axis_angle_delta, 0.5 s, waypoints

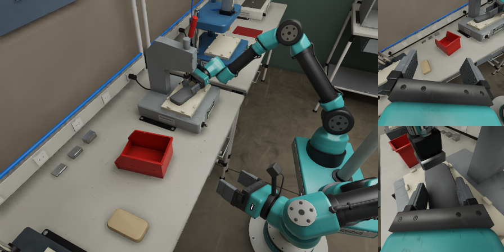R 752 -273 141, 64 71 -27, 75 -66 4, 62. L 523 369 330, 80 -57 -17, -58 -67 -47, 94. Camera 585 726 910, 11 -68 -72, -99 -16 0

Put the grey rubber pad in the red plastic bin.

right position: 0.0 0.0 -0.1; rotation: 0.13 0.99 -0.05 0.8; gripper: 9.4
left position: 0.0 0.0 0.0
